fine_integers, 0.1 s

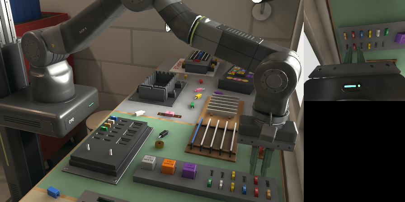R 757 -212 53, 0 0 -100, -100 -3 0, 13. Base. Camera 697 -773 466, -29 85 -43, 95 33 0
75711,-21203,5339,-22571,21819,-38,1268,0,0,0

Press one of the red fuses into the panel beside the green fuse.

75664,-21194,4500,-22579,21808,-44,1268,-2,-7,0
